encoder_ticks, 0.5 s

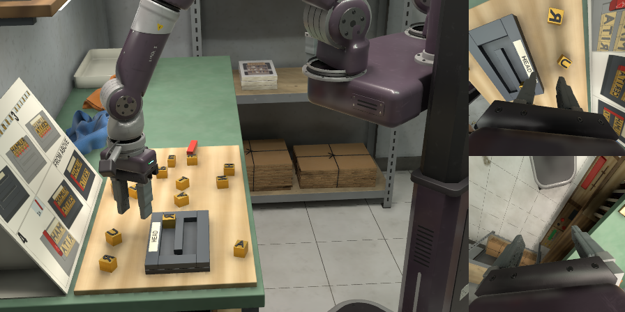R joints -15 11 25 124 0 21 15, 330 -114 200, 0 0 -100, 0 100 0, 94. L joints 71 47 24 80 0 30 -138, 206 603 80, -1 -1 -100, 92 38 -1, 41. Torso joints 795. Base. Camera -659 1137 675, 66 -61 -44, -69 -73 -2
1877,2169,2329,3454,2049,2288,2218,94,2851,2586,2319,2957,2044,2384,481,41,795,0,0,2048

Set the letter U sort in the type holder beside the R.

1879,2169,2329,3454,2050,2288,2216,94,2848,2715,2251,2801,2043,2476,244,41,795,0,0,2048
